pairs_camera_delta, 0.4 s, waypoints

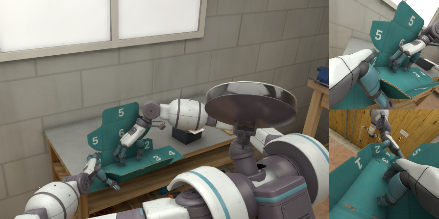R -158 233 1623, -6 89 45, -83 21 -52, 60, tips 21 18 153, 30 98 154, 6 98 154. L -235 278 1532, 63 33 70, 48 55 -69, 119, tips 21 45 130, 30 -161 130, 6 -160 131. Base. Camera 1784, 5 -89 -45

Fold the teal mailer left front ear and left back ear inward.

R: position x=-1 y=+11 z=+6 rotation rx=-1.1 ry=-0.2 rz=+1.0 grip=-4 thumb thumb_x=+3 thumb_y=+4 thumb_z=+0 index index_x=+0 index_y=-1 index_z=+0 middle middle_x=+0 middle_y=+0 middle_z=+0 | L: position x=+7 y=+2 z=+6 rotation rx=+0.4 ry=-2.9 rz=-1.5 thumb thumb_x=+0 thumb_y=-1 thumb_z=+0 index index_x=+0 index_y=+1 index_z=+1 middle middle_x=+0 middle_y=+0 middle_z=+0 | base forward=+0 left=+0 turn_left=+0.0
